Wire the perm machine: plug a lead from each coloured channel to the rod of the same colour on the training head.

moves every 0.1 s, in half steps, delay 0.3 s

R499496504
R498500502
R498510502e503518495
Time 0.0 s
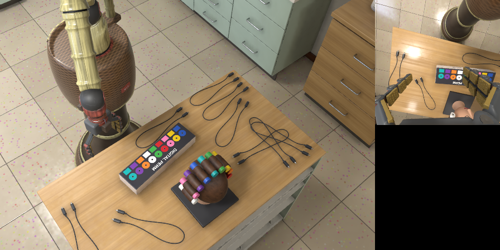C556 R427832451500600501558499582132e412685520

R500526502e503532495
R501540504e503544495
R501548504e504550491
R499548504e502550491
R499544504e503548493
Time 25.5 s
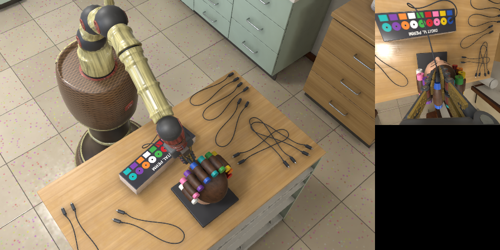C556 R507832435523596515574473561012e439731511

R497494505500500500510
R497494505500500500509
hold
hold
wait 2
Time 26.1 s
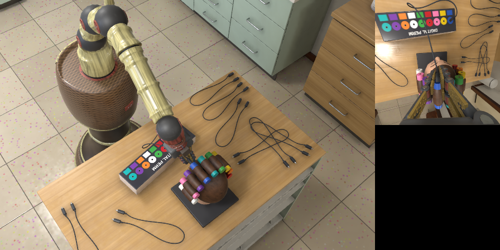C556 R507832435523596515574472561012e439731511

R501494504
R496468519500498500500
R492442544500496500500
R518446582500488502500
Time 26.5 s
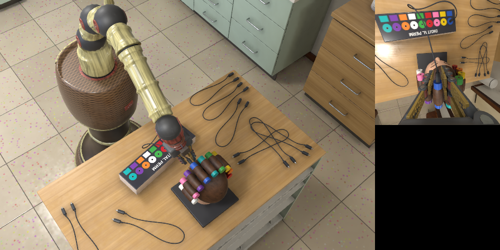C556 R507832435523596515574472561021e439731511

R553476614503482504500
R580504627505478505500
R586514624505476503500
R583520620505472503500
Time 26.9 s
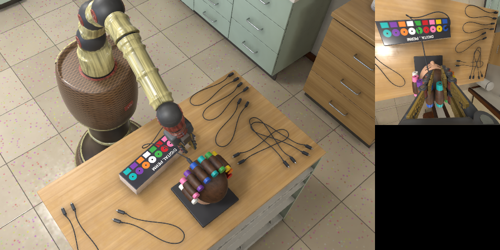C556 R509824446522596516571473565021e437725517

R581520619502466502500
R579524619498456500500
R578532617493446497500
R578540615491438494500
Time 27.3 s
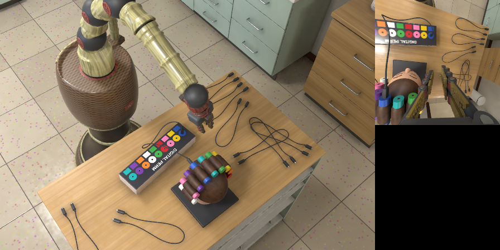C556 R524827468517596521561473574021e445724526

R577546611488432492500
R574550608486428491500
R571552602486426491503
R569556601486424491500
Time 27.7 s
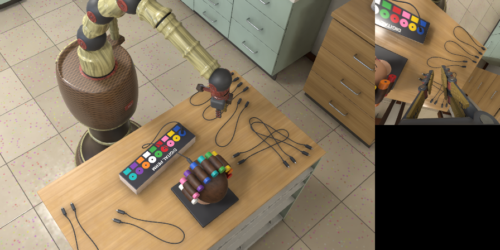C556 R543835494508597521525477594021e456726534

R568560599486424491500
R567564599488424490500
R566568595488426490500
R565572593488428490500
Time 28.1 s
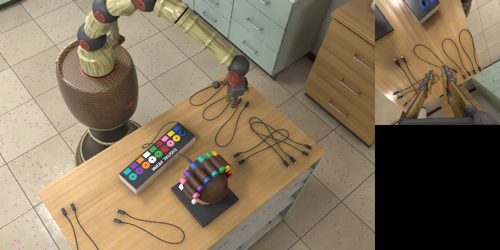C556 R556845512504599516479486597021e467731543

R565578591488432492500
R557590582491440496500
R546600566493452497500
R526590538497470496500
